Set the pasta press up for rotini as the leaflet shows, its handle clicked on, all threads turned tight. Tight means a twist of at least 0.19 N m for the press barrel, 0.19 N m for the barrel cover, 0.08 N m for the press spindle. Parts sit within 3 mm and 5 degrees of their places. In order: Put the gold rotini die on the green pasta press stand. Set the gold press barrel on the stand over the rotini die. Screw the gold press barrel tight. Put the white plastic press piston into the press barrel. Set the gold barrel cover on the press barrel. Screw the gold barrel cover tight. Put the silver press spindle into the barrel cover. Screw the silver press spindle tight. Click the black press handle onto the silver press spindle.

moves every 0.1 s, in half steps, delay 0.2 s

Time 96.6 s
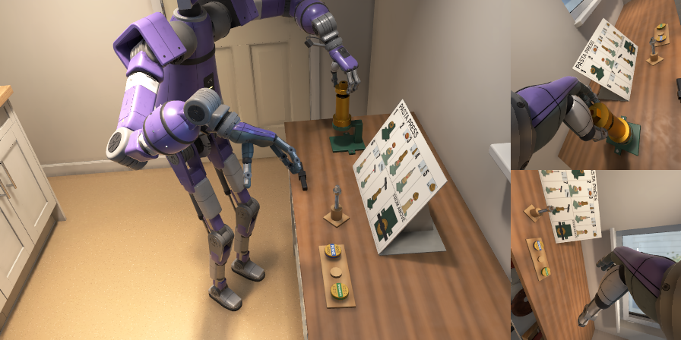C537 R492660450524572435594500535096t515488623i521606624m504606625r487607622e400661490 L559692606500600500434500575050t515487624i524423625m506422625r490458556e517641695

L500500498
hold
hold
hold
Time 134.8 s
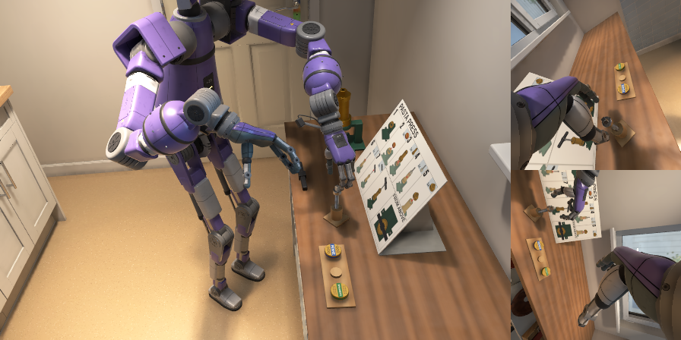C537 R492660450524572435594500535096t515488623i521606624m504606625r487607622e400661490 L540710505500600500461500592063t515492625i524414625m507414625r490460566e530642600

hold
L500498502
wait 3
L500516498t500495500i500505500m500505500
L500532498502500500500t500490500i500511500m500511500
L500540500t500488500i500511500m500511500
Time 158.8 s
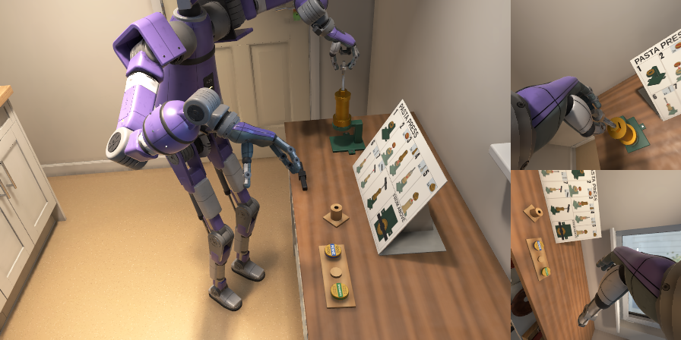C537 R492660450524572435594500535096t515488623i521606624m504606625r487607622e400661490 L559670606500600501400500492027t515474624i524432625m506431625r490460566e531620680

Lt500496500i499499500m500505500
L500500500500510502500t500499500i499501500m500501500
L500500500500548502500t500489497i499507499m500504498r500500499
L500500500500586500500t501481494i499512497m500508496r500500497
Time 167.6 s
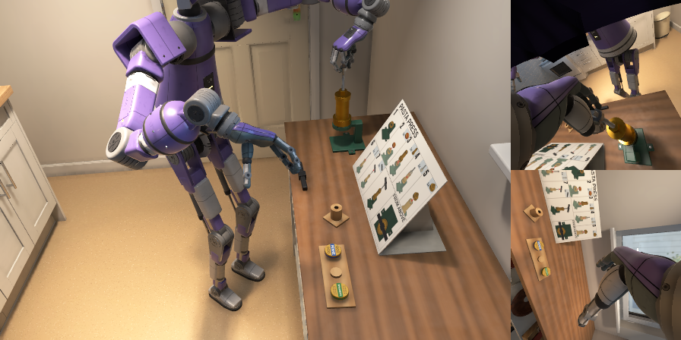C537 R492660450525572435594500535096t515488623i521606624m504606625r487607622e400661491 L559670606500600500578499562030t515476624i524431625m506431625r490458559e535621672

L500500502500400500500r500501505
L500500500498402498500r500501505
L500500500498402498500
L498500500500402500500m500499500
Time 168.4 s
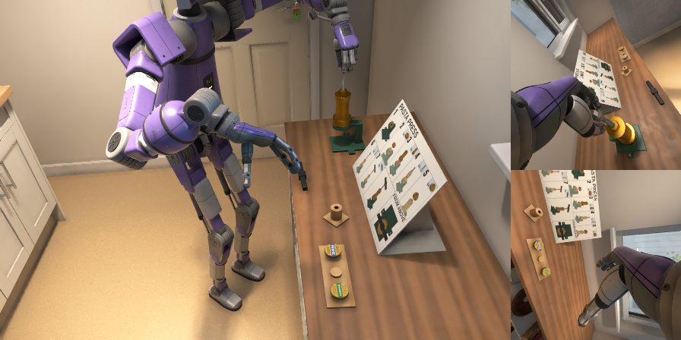C537 R492660450524572435594500535096t515488623i521606624m504606625r487607622e400661491 L558670606500600501447499585032t515477624i524431625m506430625r490459566e518625696

L502500500500404500500e526484476
L502500500500404500500
L502498500500402498500
L502500498502402500500
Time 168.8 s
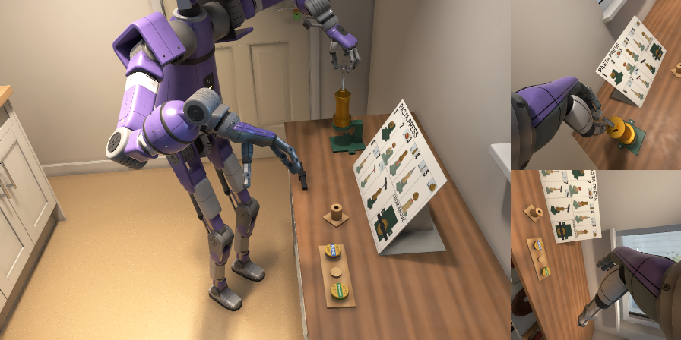C537 R492660450524572435594500535096t515488623i521606624m504606625r487607622e400661490 L558670606499600500407499537032t515477624i524431625m506430625r490459566e523622691

L502500500502428500500
L500500500502470500500
hold
hold
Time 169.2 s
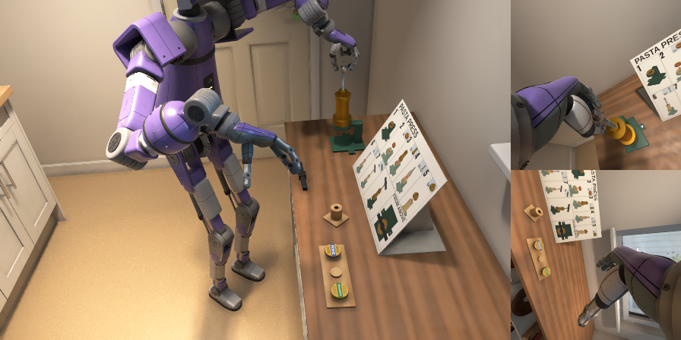C537 R492660449524572435594500535096t515488623i521606624m504606625r487607622e400661490 L559670606500600500401500488032t515477624i524431625m506430625r490459566e531620679

L500502500500502500500t500499500
Lt500495500i500504500m500506500
L500500500500502500500m500510500
L500500500500504500500t500495500i500504500m500504500
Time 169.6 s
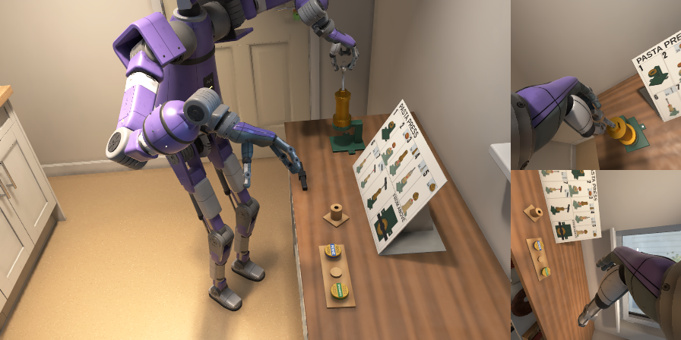C537 R492660449524572435594500535096t515488623i521606624m504606625r487607622e400661490 L559670606500600500401500489026t516474624i524433625m506433625r490459566e531620679

Lt499496500i500504500m500502500
L500500500500510500500t499501500i500504500m500499500
L500500500500544500500t499500500i500502500
L500500500500582502500t501489497i499503499m500505498r500500499
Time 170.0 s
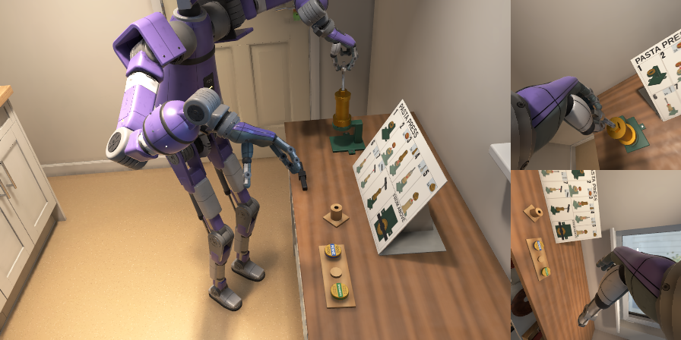C537 R492660449524572435594500535096t515488623i521606624m504606625r487607622e400661491 L559670606500600500400500497022t515473625i524436625m506435625r490459566e531620680

L498500502500600500500t502478493i498508497m500510496r500500497
L498500502500602500500t503472489i498512495m499514494
L500500500498600500500t502474490i498513495r500500497
L502500500498596500500i498514496m499515494r500500497
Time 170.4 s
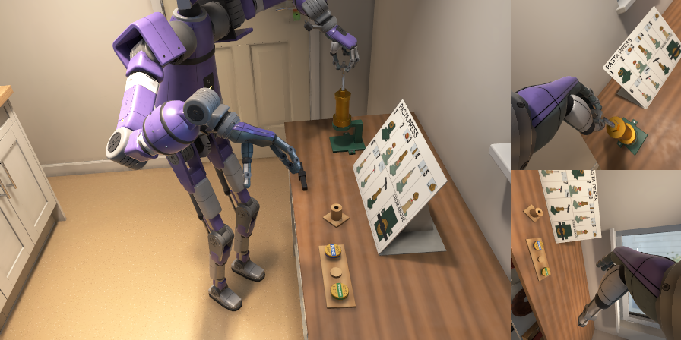C537 R492660450525572435594500535096t515488623i521606624m504606625r487607622e400661491 L558671606499600502418499557018t516469624i524436625m506436625r490459564e521624693

L502498502498594500500t501475490i498513496
L500500500498594500500m500514494r500500497
L500500500500594500500e526488474
L502500500500600500500r500499497
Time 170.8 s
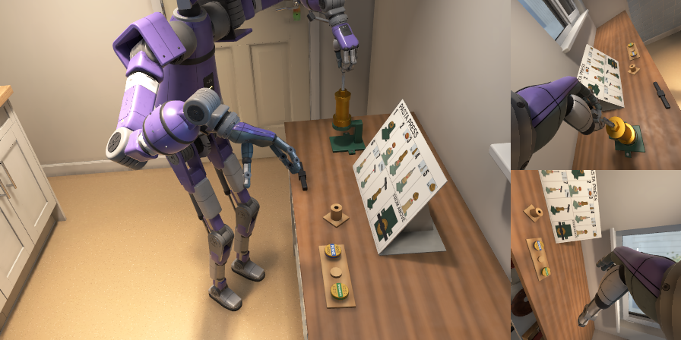C537 R492660450524572435594500535096t515488623i521606624m504606625r487607622e400661490 L559671606500600501484499599017t516469624i524437625m505437625r490459560e519625695

L500500500500602500500
L500500498498604500500
L500500498500602500500t501475490r500499498e549488425
L500500498500602500500
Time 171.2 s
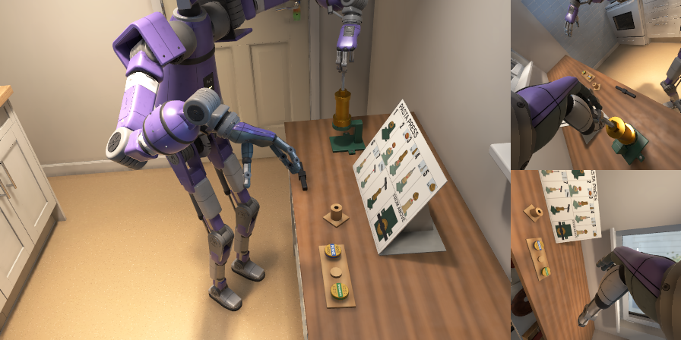C537 R492660450524572435594500535096t515488623i521606624m504606625r487607622e400661491 L559671606500600500549500587017t516469624i524437625m506437625r490458557e529623683

L500498498500602500500
L498498498502600498500e533492417
L498500498502602498500
L498500498502602500500e519490428
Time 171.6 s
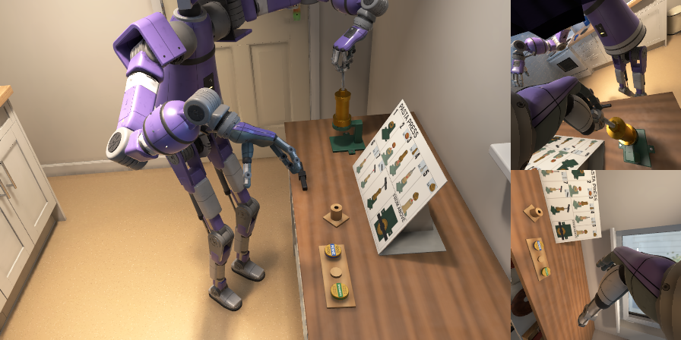C537 R493660450524572435594500535096t515488623i521606624m504606625r487607622e400661490 L559671606500600499596500529017t516469624i524438625m506437625r490458556e538621666

L498498500502576500500
L498498500502534498500
Lt500474490m500513494r500499500
hold
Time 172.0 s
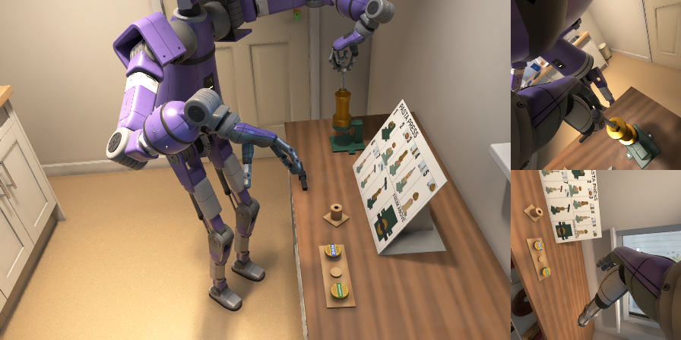C537 R493660449524572435594500535096t515488623i521606624m504606625r487607622e400661490 L559671606500600499597500477017t516470624i524438625m506437625r490458556e540620655

L498498500502500500500t500475491i498511496m500512495
Lt500488497i499505499m500506498
Lt501500500i500499500m499500500r500501500
L498500500500498498500t500501500m500499500
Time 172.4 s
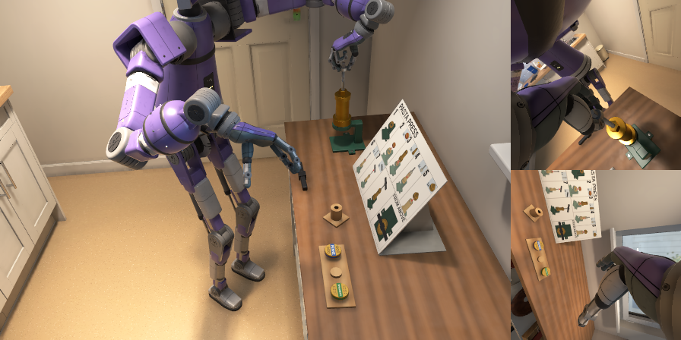C537 R492660450524572435594500535096t515488623i521606624m504606625r487607622e400661491 L559671606500600499597500476019t515471624i524438625m506437625r490457556e540620655

L498500500500496500500t500501500i500498500m500498500
L500500500500470500500t500501500i500498500m500498500
L500500500500432500500t500502500i500497500m500497500
L500500502500410500500t500504500i500495500m500496500r500501504e483502562
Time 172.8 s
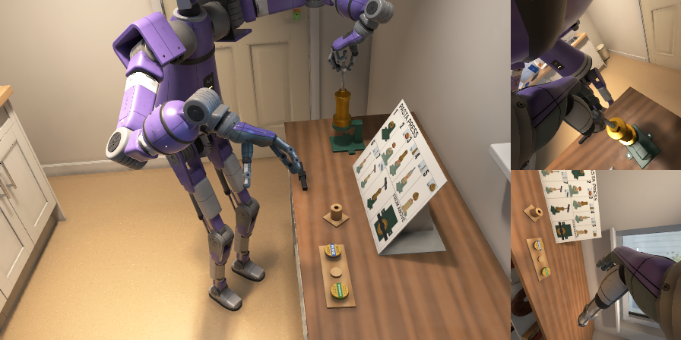C537 R492660449524572435594500535096t515488623i521606624m504606625r487607622e400661491 L559671606500600499599500486023t516473625i524435625m506435625r490458556e540620657

L500500502500404500500r500501505
L500500500500402500500t499502500r500501505
L500500500500400500500m500499500r500501506
L500500502500402500500r500501505
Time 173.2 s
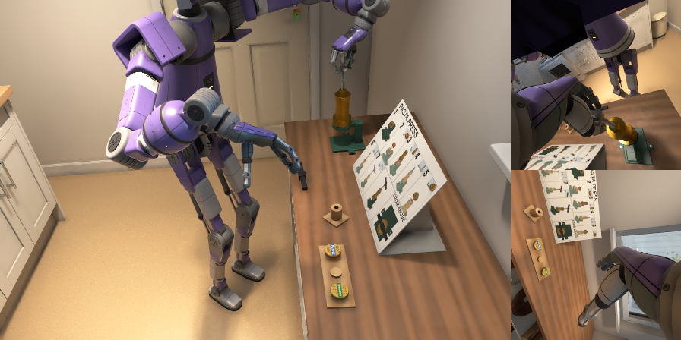C537 R492660450525572435594500535096t515488623i521606624m504606625r487607622e400661491 L559671606501600500584499554031t516477625i524431625m506431625r490459560e535621672

L500500502498400500500
L498500500498400500500
L498500500500400500500r500500501
L500500500500404498500
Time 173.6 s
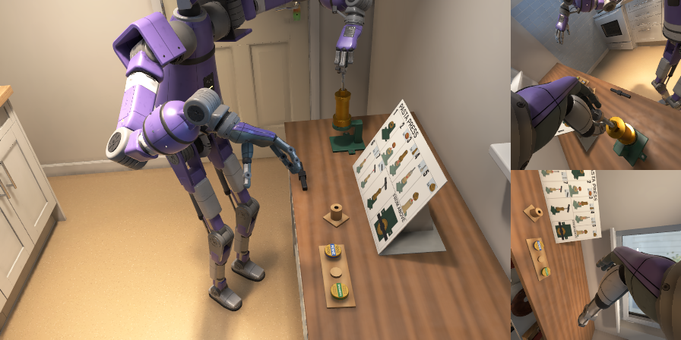C537 R492660450525572435594500535096t515488623i521606624m504606625r487607622e400661491 L559671606500600501525499597031t515477625i524430625m506430625r490460565e525624688

L500498498498406498500
L498498498498410500500
L500500500498412500500
L502500500500408500500
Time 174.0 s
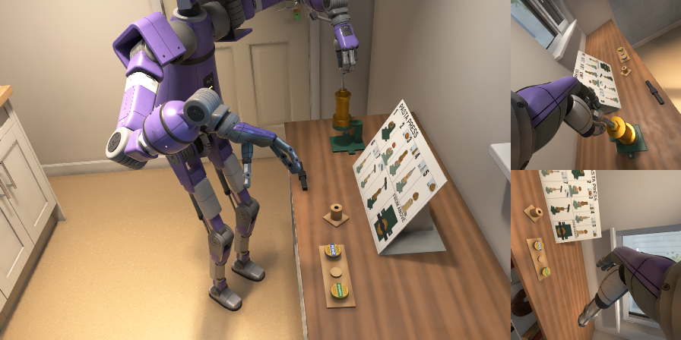C537 R492660450524572435594500535096t515488623i521606624m504606625r487607622e400661491 L558671606500600501449499586031t515477625i524430625m506430625r490460566e518625696

L502500500500406500500e526484472
L500500498500402500500
L502498500500402500500
L502500500500412500500
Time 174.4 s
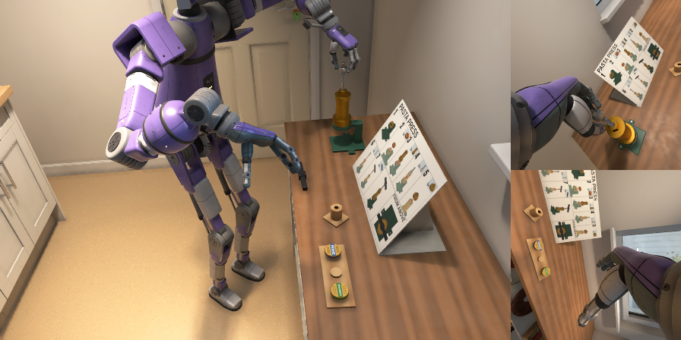C537 R492660450524572435594500535096t515488623i521606624m504606625r487607622e400661491 L558671606500600500408499540031t515477625i524430625m506430625r490460566e523623691

L502500500502450498500
hold
hold
hold
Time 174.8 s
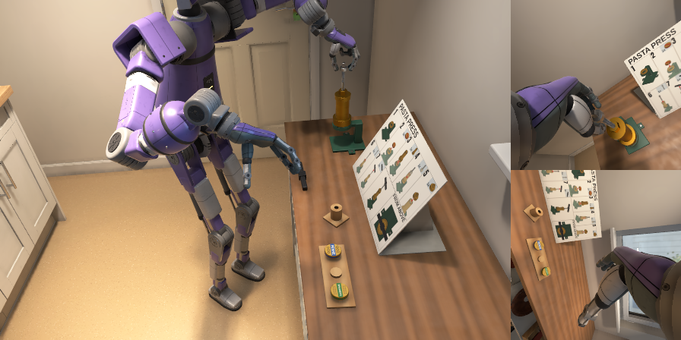C537 R492660450524572435594500535096t515488623i521606624m504606625r487607622e400661491 L559671606500600500400500500031t515477625i524430625m506430625r490460566e529620682

Lt500495500i500503500m500504500
L500500498500502502500t500494500i500504500m500505500
Li500504500m500505500
L500500500500502500500t500495500i500504500m500505500
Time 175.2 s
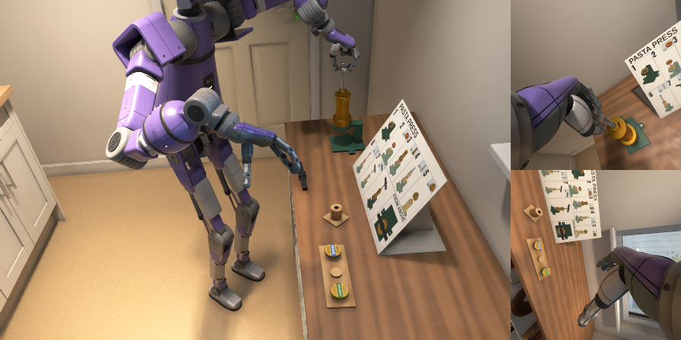C537 R492660449524572435594500535096t515488623i521606624m504606625r487607622e400661491 L559671606500600501400500501025t515473625i524433625m506433625r490460566e529620682

L500500500500504500500t500500499i500505500m500505500
L500500500500510500500t500499499i500502500m500501499
L500502500500548500500t501488497i499504499m500505498r500500499
L498502502500586500500t502477493i498508497m500509495r500500497
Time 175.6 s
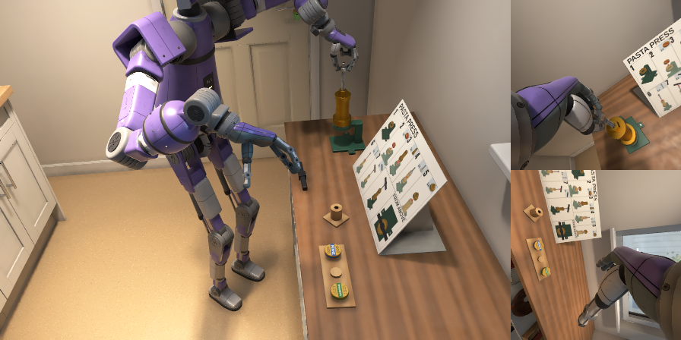C537 R492660449524572435594500535096t515488623i521606624m504606625r487607622e400661491 L559671606500600501400499509021t515472624i524437625m506436626r490460566e529621683

L498500502498602500500t503471489i498512496m500513494
L500500502498598500500r500500497
L500500500498594500500t502474490i498513495m500515494r500500497
L500500500500592500500
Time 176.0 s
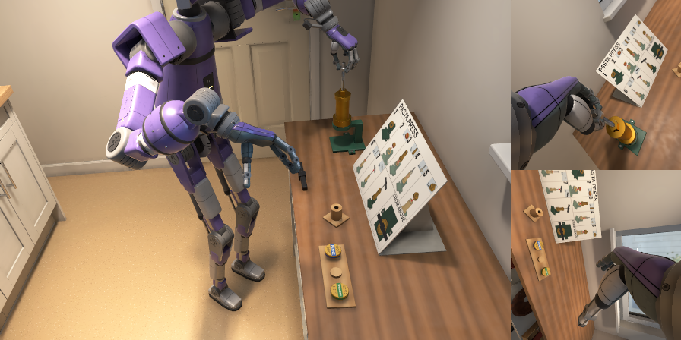C537 R492660450525572435594500535096t515488623i521606624m504606625r487607622e400661491 L558671606500600501426499567017t516469624i524437625m506436625r490460563e519624695

L500500500500592500500t501474490r500500497
L500500500498594500500e524490476
L500500500498596500500r500499497
L500500500500600500500
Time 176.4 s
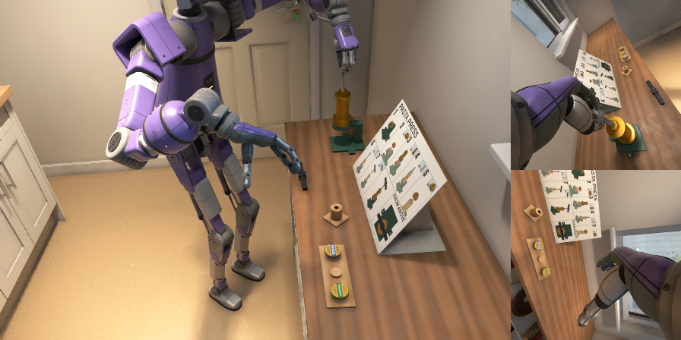C537 R492660450524572435594500535096t515488623i521606624m504606625r487607622e400661491 L559671606500600501487499599017t516469624i524437625m507437625r490460559e521624694

L500500498500608500500
L498500498500612500500r500499498e555486419
L498500500500608500500
L498500500500608500500
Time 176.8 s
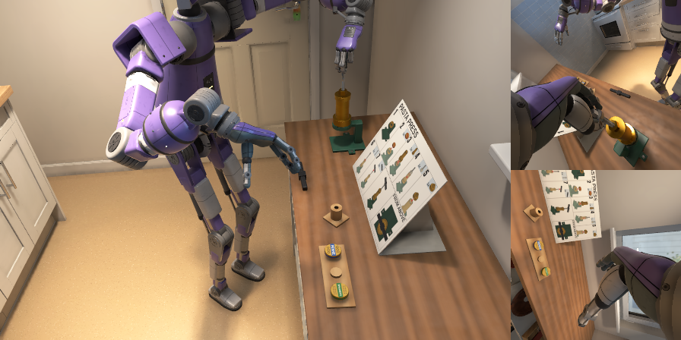C537 R493660450524572435594500535096t515488623i521606624m504606625r487607622e400661491 L559671606501600500562500579017t516469624i524437625m507437625r490458557e531622680

L498500498500610500500e536492409
L498500500502610498500
L498500500502602498500
L498498500502562500500
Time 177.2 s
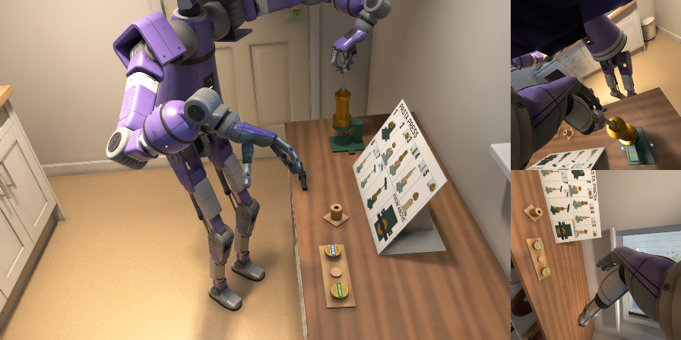C537 R493660450524572435594500535096t515488623i521606624m504606625r487607622e400661491 L559671606500600499600500498017t516469624i524437625m507437625r490458556e539620661

L498498500502522500500
hold
hold
L498498500502498498500t501479493i498509497m499511495r500499500
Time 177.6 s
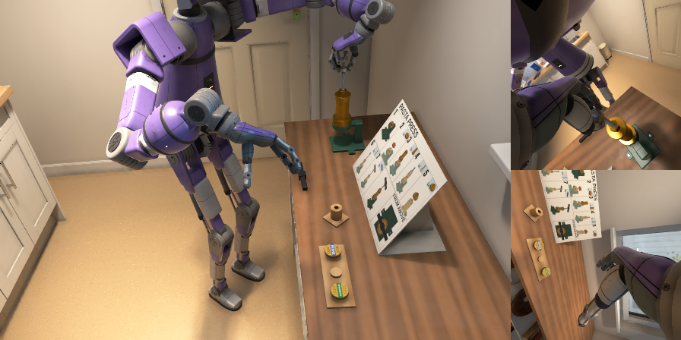C537 R493660450524572435594500535096t515488623i521606624m504606625r487607622e400661491 L559671606499600499598500479017t516469624i524437625m507437625r490458556e540620655

Lt500493498i499503499m500504498
L498498502500496498500t500501500i500499500m500499500r500501500
L498500502500490498500t500501500i500499500r500501500
L498500500500456500500t500501500i500498500m500498500e494496528
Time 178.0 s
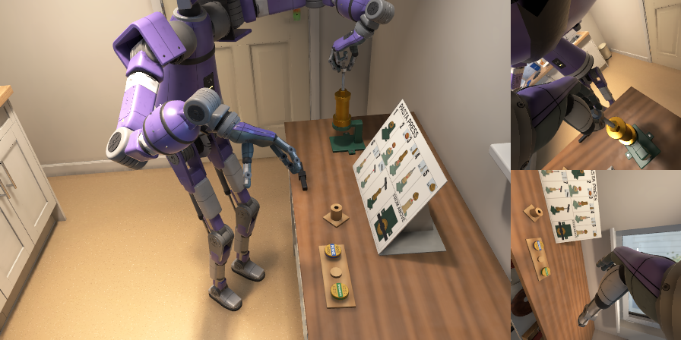C537 R492660450524572435594500535096t515488623i521606624m504606625r487607622e400661491 L559671606500600499598500482021t516472624i525436625m507436625r490458556e540620656

L500500500500420500500t500501500i500497500m500498500
L500500502500402500500t500504499i500495500m500494500r500500502
L500500504500400500500r500501505e469502581
L500500502500400500500t500503500r500502506
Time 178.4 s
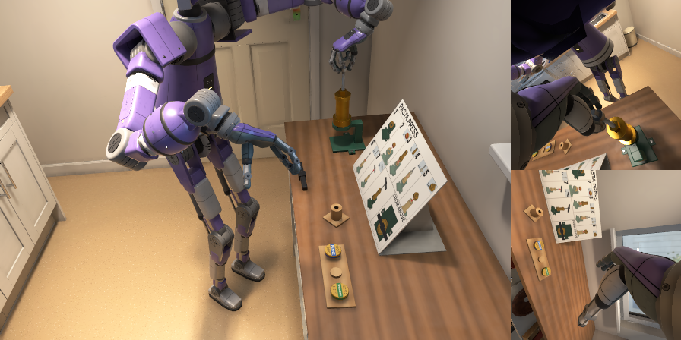C537 R492660449525572435594500535096t515488623i521606624m504606625r487607622e400661490 L559671606501600500595500531026t516474624i525433625m507433625r490458556e538621666

L500500500500398500500r500501506
L500500500500400500500i499499501m499500500r500500505
L500498500498400500500
L500500500498398498500t500499500r500500502
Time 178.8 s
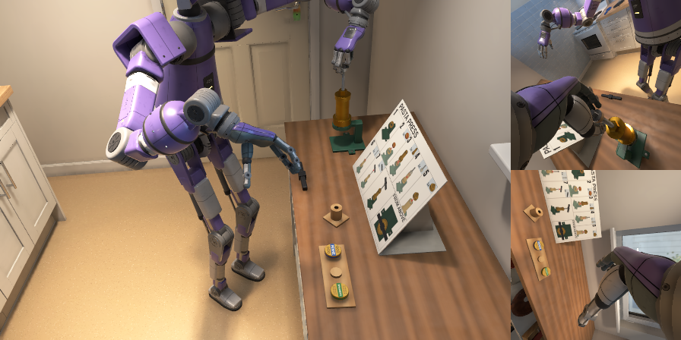C537 R492660450524572435594500535096t515488623i521606624m504606625r487607622e400661491 L559671606500600501540499591032t515477624i524430625m506430625r490460564e529622683

L500500500498400498500
L498498500498404500500
L498498500498408500500
L500500498500410500500
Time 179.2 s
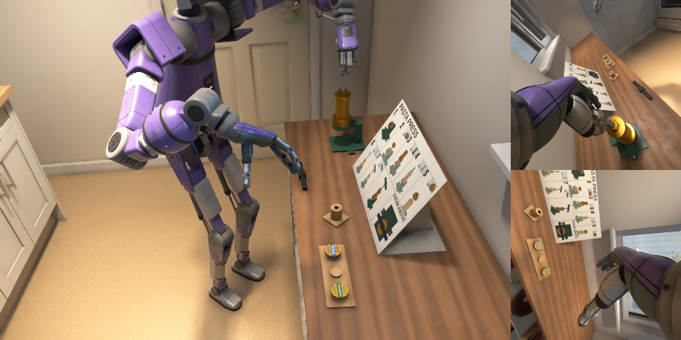C537 R492660450525572435594500535096t515488623i521606624m504606625r487607622e400661491 L559671607500600501468499595031t516476624i524430626m506430625r490460566e520625695

L500500498500410500500
L502500500500406500500e520486480
L502500500500402500500
L502498498500400498500
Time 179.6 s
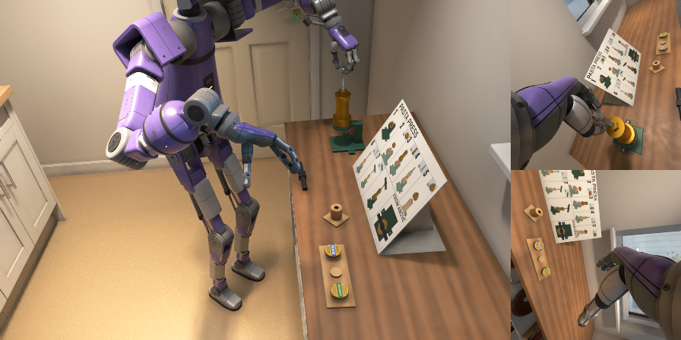C537 R492660450524572435594500535096t515488623i521606624m504606625r487607622e400661491 L558671606499600501420499560031t516476624i524430626m506430625r490460566e520624694

L502500498500398498500
L502500500500428498500
L500500500502466500500
hold
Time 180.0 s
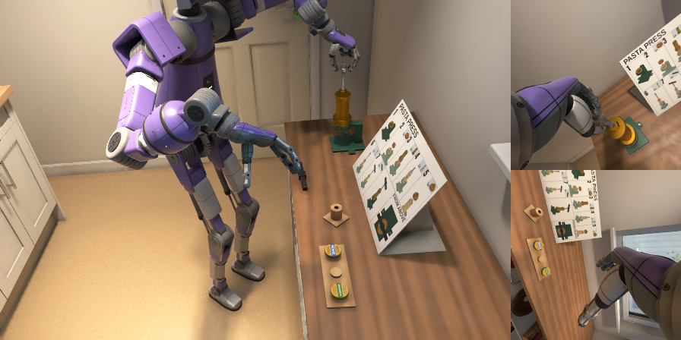C537 R492660449524572435594500535096t515488623i521606624m504606625r487607622e400661491 L559671606500600500400500494031t516476624i524430626m506430625r490460566e530620682

L500500502
Li500502500m500501500e500492500
L500500500500502500500t499495500i500506500m500505500
Li500507500m500505500
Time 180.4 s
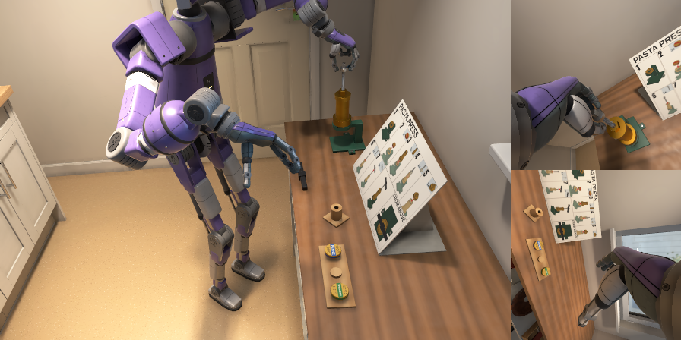C537 R492660450524572435594500535096t515488623i521606624m504606625r487607622e400661491 L559671606500600501400500493031t516476624i524430626m506430625r490460566e531619680

L500500500500502500500i500507500m500505500
L500500500500504500500t500496500i500502499m500505500
Lt501496499i500504499m500502499
L500500500500502500500t501486496i499508497m500505497r500500498
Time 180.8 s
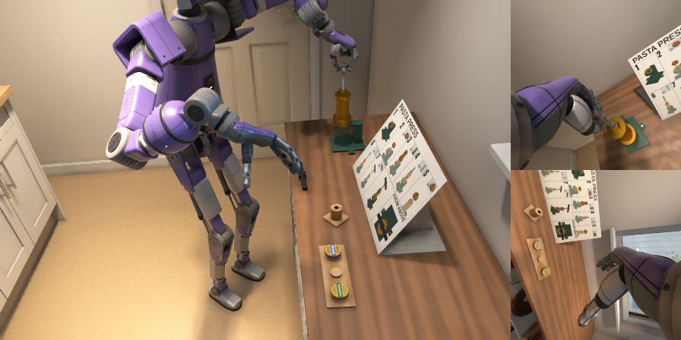C537 R492660450524572435594500535096t515488623i521606624m504606625r487607622e400661490 L559671606500600501400500495021t515472625i524436626m506436626r490460566e530619681

L500502500500530502500t502480493i498512496m500508496r500500497
L500502500500574502500
L498500500498598500500i498511497m500508497r500500497
L498500500498602500500t502480494i498512497m500509497r500500497
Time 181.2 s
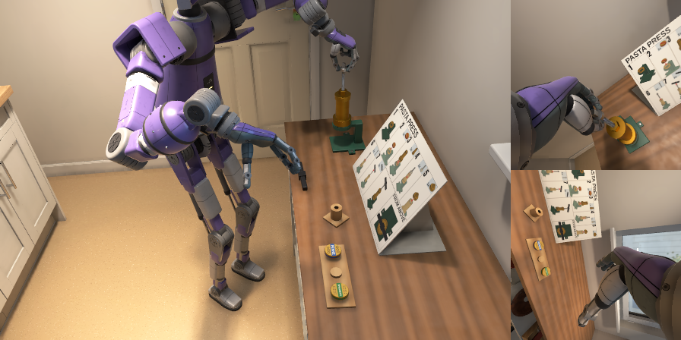C537 R492660450525572435594500535096t515488623i521606624m504606625r487607622e400661490 L559671606499600501405499531018t515470624i524437625m506437624r490460563e526621687

L500500500500602500500t503477492i498515496m500511496
L500500500500596500500t503474490i497516494m500512495r500500497
L498500500498590500500i497516494
L498500500498590500500r500499497
